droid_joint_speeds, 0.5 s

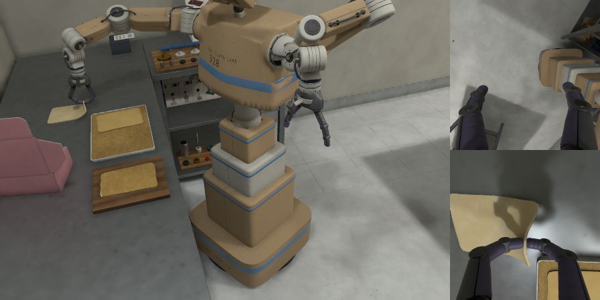R joints 104 46 -125 47 -71 21 -53, 465 -553 38, 7 -5 -100, -83 55 -8, 0, tips 0 -9 130, 0 8 131. L joints 19 132 -4 132 -71 40 -140, 213 458 216, 0 0 -100, 0 -100 0, 126, tips 0 75 146, 0 -74 147. Torso joints 450. Base. Camera 1035 1027 904, -52 -60 -60, -72 69 -6

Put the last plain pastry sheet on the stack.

[0.77, 0.39, 0.03, 1.07, -0.30, -0.50, 0.50, 1.00, 0.000, 0.000, 0.000, 0.000, 0.000, 0.000, -0.01, 0.00, 0.00, -0.01, 0.00, 0.00, 0.00, 0.00, 0.000, 0.000, 0.000, 0.000, 0.000, 0.000, -0.001, 0.000, 0.000, 0.000]
